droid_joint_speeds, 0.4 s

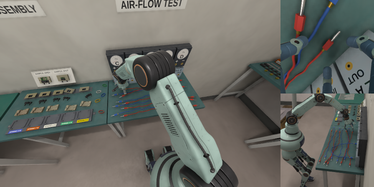R joints -24 44 82 -21 29 32, 592 251 48, 33 3 -94, 93 13 33, 73, tips 0 -45 147, 38 22 146, -38 22 147. Torso joints 254. Base. Head -10 54. Camera 46 198 693, 58 -10 -81, -17 -98 0

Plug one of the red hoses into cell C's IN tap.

[0.04, 0.17, -0.26, 0.28, 0.23, -0.20, 0.49, 0.000, 0.000, 0.000, 0.000, 0.000, 0.000, 0.000, 0.000, 0.000, 0.000, 0.000, 0.000, 0.000, 0.00, 0.00]
